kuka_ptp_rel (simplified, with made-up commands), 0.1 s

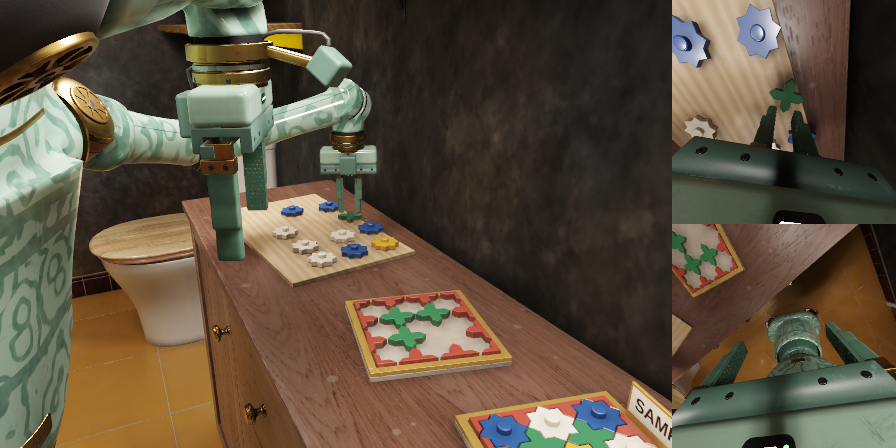R joints 136 13 -89 105 -96 110 -123, 412 3 1000, 0 0 -100, 0 -100 0, 110. L joints 51 68 -14 73 113 -131 -54, 493 604 802, 0 0 -100, 100 -1 0, 22. Torso joints 167. Base. Camera 515 -450 1169, -4 93 -36, 100 4 -3

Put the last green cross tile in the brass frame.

L: PTP_REL {A1 -0.18, A2 -0.16, A3 0.11, A4 -0.13, A5 -0.35, A6 0.27, A7 -0.28}
